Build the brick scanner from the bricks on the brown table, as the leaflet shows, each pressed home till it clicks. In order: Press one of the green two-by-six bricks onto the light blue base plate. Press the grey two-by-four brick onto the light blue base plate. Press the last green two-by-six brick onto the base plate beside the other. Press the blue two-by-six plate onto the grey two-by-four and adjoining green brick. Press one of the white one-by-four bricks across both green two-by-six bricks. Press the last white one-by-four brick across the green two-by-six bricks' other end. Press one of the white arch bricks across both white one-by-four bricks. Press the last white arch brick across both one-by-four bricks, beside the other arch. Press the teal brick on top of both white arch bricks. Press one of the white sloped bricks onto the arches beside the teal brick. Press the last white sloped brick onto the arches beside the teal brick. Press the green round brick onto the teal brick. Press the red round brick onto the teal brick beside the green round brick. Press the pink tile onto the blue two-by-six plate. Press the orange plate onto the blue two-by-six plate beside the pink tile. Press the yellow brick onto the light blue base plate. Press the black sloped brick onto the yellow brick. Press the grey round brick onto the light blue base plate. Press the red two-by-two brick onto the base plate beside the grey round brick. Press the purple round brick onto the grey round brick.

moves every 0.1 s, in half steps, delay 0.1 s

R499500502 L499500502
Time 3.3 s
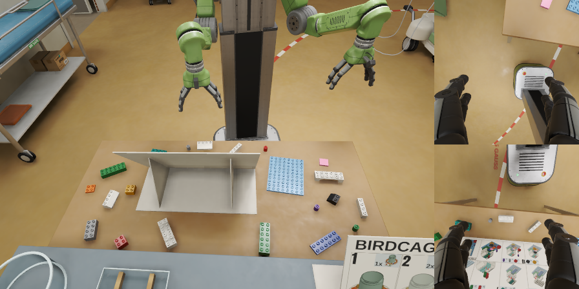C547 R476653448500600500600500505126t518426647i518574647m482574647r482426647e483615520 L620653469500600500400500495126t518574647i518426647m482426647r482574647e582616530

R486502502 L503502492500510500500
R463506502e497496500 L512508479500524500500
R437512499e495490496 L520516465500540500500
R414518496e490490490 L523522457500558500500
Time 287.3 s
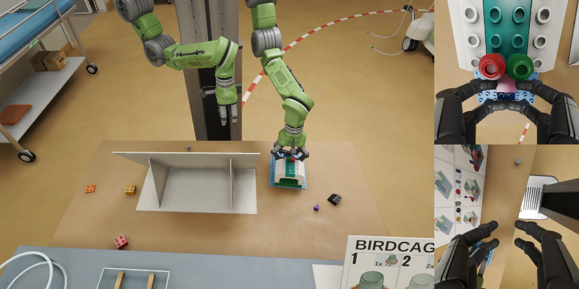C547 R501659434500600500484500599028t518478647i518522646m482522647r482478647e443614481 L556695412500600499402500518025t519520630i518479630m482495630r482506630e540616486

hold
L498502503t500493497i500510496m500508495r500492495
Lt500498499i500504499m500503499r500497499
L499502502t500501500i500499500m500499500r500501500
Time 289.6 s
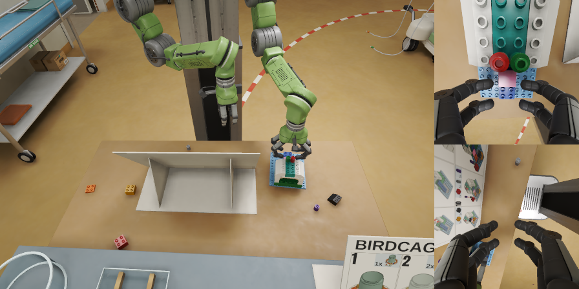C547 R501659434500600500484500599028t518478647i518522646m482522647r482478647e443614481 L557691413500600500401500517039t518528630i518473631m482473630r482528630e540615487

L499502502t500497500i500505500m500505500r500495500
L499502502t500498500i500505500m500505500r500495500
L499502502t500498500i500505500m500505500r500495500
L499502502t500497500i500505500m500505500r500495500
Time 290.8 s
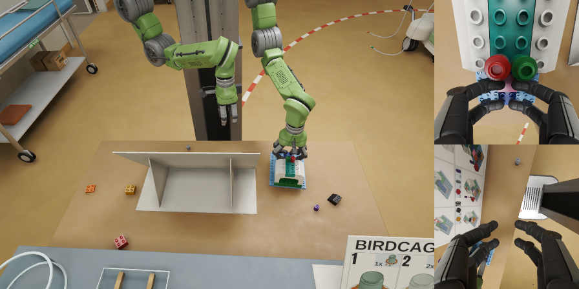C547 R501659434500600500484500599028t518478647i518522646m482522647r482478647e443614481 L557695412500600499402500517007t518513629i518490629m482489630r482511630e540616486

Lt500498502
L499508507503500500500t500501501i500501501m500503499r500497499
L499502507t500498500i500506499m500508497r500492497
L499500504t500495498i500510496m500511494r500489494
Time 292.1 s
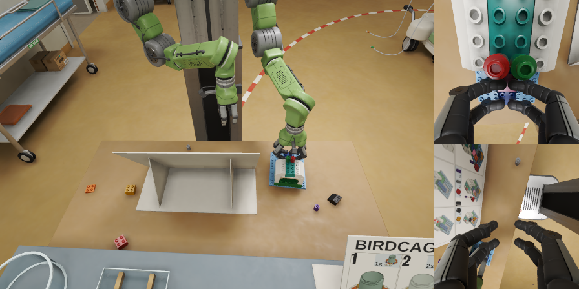C547 R501659434500600500484500599028t518478647i518522646m482522647r482478647e443614481 L557694412500600500402500517001t518509630i518492630m482490630r482510630e540616486

hold
hold
R481492488 L500496503t500503502i500496502m500498500r500502500
R464484472 L500490503t500510501i500490501m500493500r500507500
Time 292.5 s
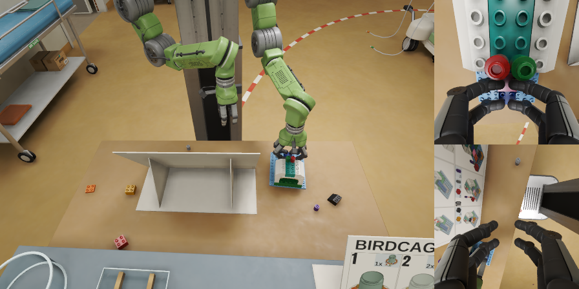C547 R501659434500600500484500599028t518478647i518522646m482522647r482478647e443614481 L557694412500600500402500517005t518510630i518489630m482490630r482510630e540616486

R443476456 L499482502t500516501i500486500m500488500r500512500
R429470445 L499474502t500511500i500491499m500489500r500511500
R415464434 L504460498500498500500t500504500
R408460426 L511446496500494500500t500499499
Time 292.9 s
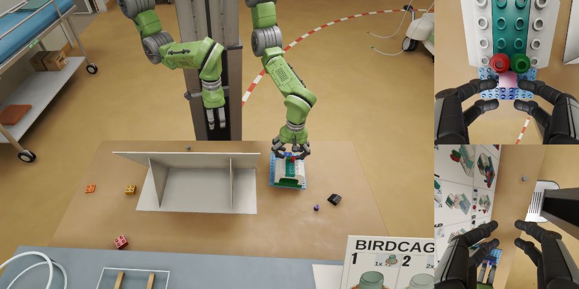C547 R489654423501600500484500599028t518478647i518522646m482522647r482478647e442612481 L557690412500600500402500517031t518524632i518477631m482479631r482521630e540615487

R404458422 L521426489500480500500
R402458421 L532408482500466500500
R399458424e504460462 L541394476500454500500e506490482
R400456427 L548384474501446498500
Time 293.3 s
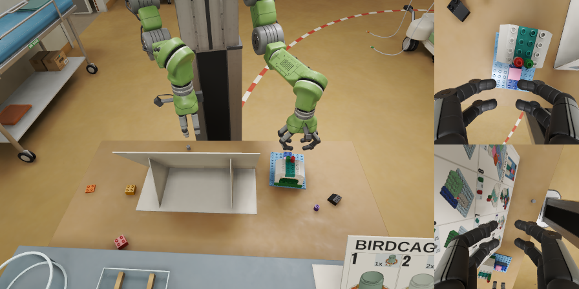C547 R469646407501600501484500599028t518478647i518522646m482522647r482478647e443606477 L562674410500600499400500500031t518523631i518477631m482477631r482523630e541612485

R395454436 L551380474503444500500
R389452444 L549382473503446500500
R384452457 L544396476502454501500
R379454469 L538414481502466501500
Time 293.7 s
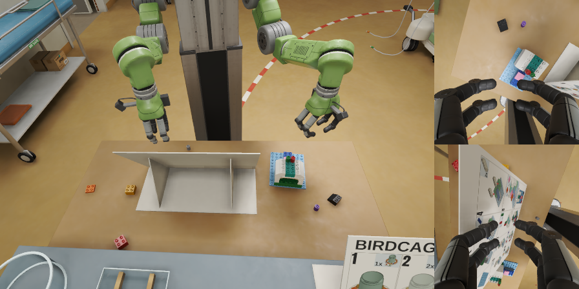C547 R447636393501600501484500599028t518478647i518522646m482522647r482478647e442598468 L572650404500600499407500462030t518523631i518477631m482477631r482523630e545607475

R372464482 L528444487501482498500
R370474487 L519472492501492498500
R368482493 L508490496
R367486495
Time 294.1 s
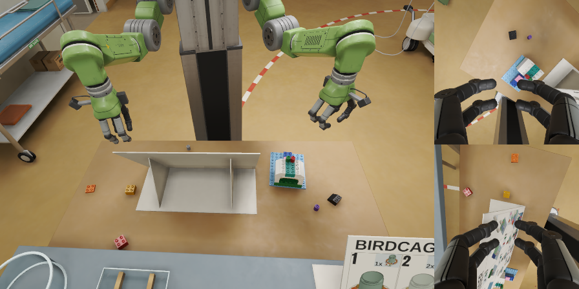C547 R421630389501600500484500599028t518478647i518522646m482522647r482478647e436591461 L578640401500600500413500451030t518523631i518477631m482477631r482523630e549600469

R368488496
R368490496
R369492499
R374494498 L500498503
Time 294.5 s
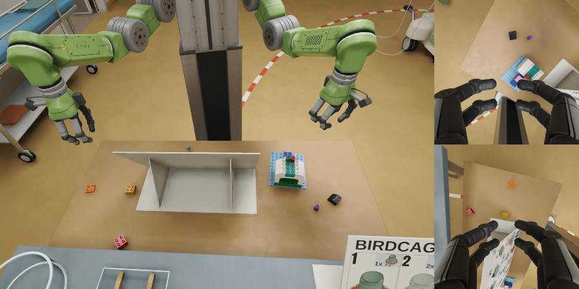C547 R393628388501600500485500599028t518478647i518522646m482522647r482478647e427587455 L578640401500600500413500451030t518523631i518477631m482477631r482523630e549600468

R392498499e450474473 Le497480508
R409502500
R439508500 Le498486506
R464512500
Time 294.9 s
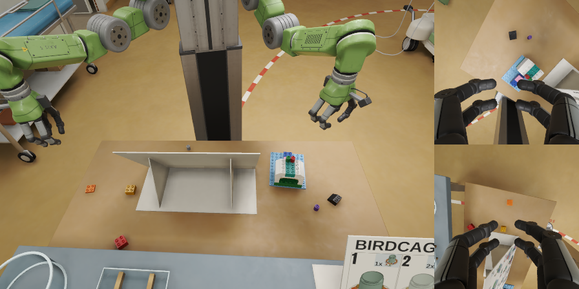C547 R372628387501600501485500599028t518478647i518522646m482522647r482478647e416582449 L578640401500600500413500451030t518523631i518477631m482477631r482523630e549599469

R487508500
R499502502
hold
hold
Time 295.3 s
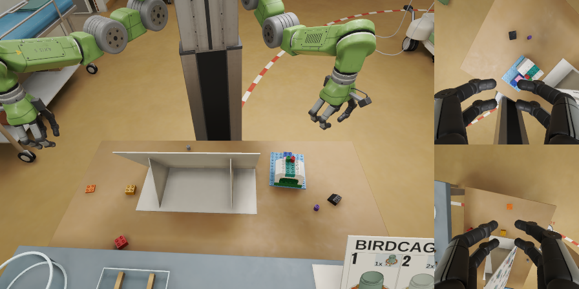C547 R369630387501600500484500599028t518478647i518522646m482522647r482478647e414582448 L578640401500600500413500451030t518523631i518477631m482477631r482523630e549598469

R502498501
hold
R502498501
R504498501 L503500502
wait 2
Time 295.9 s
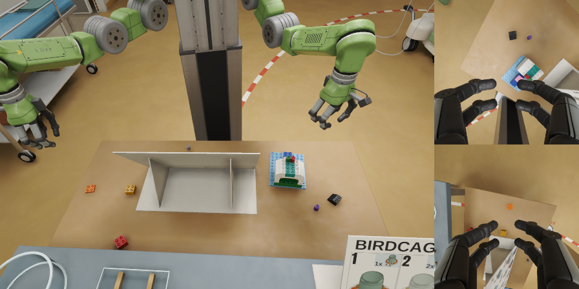C547 R369630387500600500484500599028t518478647i518522646m482522647r482478647e414582448 L578640401500600500413500451030t518523631i518477631m482477631r482523630e549598469

hold
hold
hold
L500500503
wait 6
B496501503
B484504513
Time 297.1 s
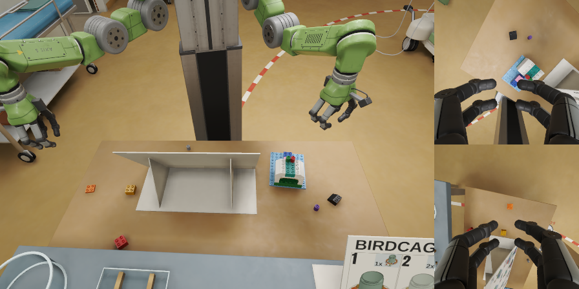C547 R369630387500600500484500599028t518478647i518522646m482522647r482478647e414582448 L578640401500600500413500451030t518523631i518477631m482477631r482523630e549598469

B468508526
R503492512499500502500 B455510536
B451511539
B454511536
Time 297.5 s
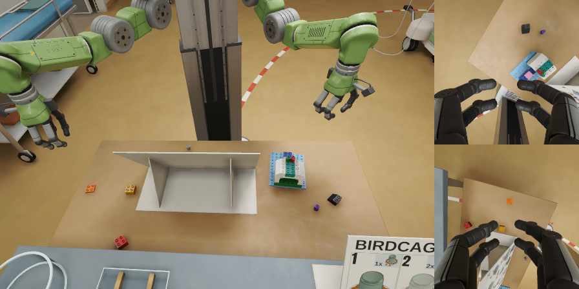C547 R378631389500600501478499598028t518478647i518522646m482522647r482478647e420582455 L586640417500600501416501446030t518523631i518477631m482477631r482523630e552598485

B466508528
B483504515
hold
R496516476
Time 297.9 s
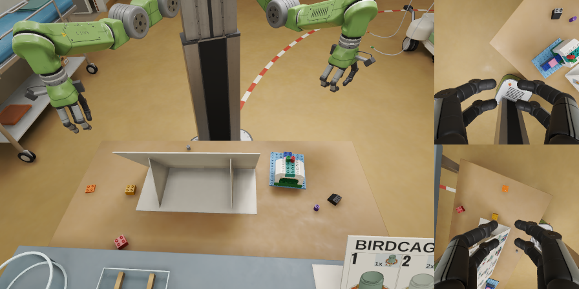C547 R391627401500600499470501595028t518478647i518522646m482522647r482478647e426582464 L596639445500600499421499439030t518523631i518477631m482477631r482523630e556598505

hold
hold
hold
hold
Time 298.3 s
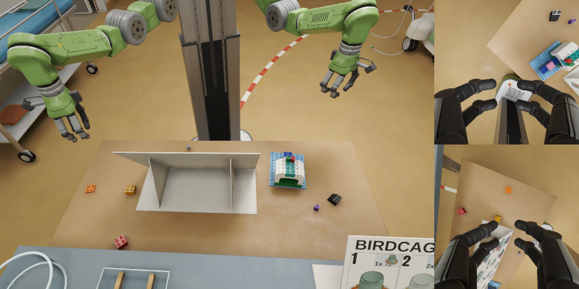C547 R390631395500600501470499595028t518478647i518522646m482522647r482478647e426583463 L595640439500600501421501439030t518523631i518477631m482477631r482523630e556598504

hold
hold
hold
hold
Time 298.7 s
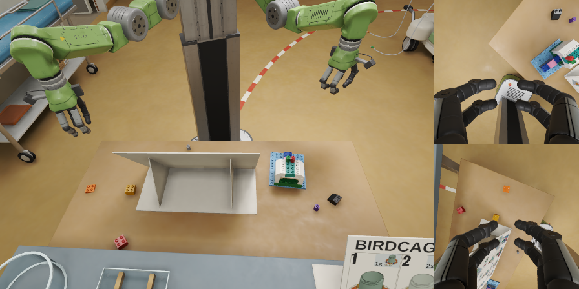C547 R391629398500600500470500596028t518478647i518522646m482522647r482478647e426583464 L595640442500600500421500439030t518523631i518477631m482477631r482523630e556598504

R500500503 L500500503
R499504507e500508500 L501506508e500508500
R501516508e500520500 L501518508e501520498
R501530506e500534497 L501532506e501534498
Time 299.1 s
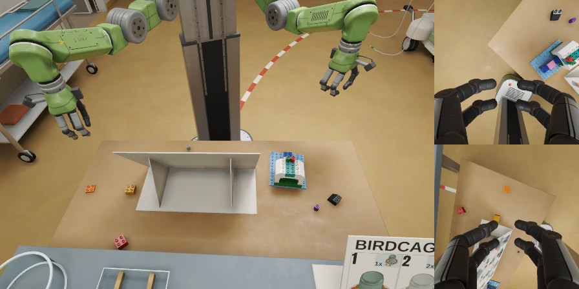C547 R390630397500600500470500595028t518478647i518522646m482522647r482478647e426583464 L595640441500600500421500439030t518523631i518477631m482477631r482523630e556599504

R502540501e500542497 L500542500e502542497
R501550498e500548497 L501552498e501548498
R501556498e500552500 L501556498e500552500
R500554503e500552500 L500554503e500552500
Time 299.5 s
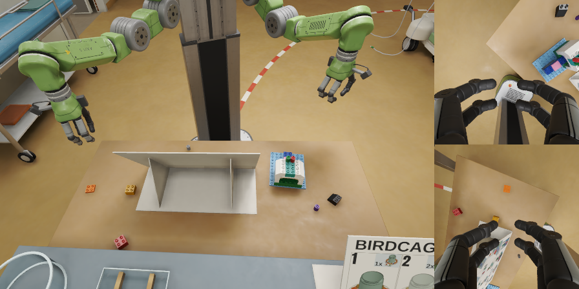C547 R390639397500600500470500595028t518478647i518522646m482522647r482478647e426591464 L595649441500600500421500439030t518523631i518477631m482477631r482523630e556607504

R501546506e500548500 L500546503e500548500
R501540506e500544500 L500542503e501544498
R500540503e500544497 L500542503e501544498
R502544501e500546497 L500544503e501546498
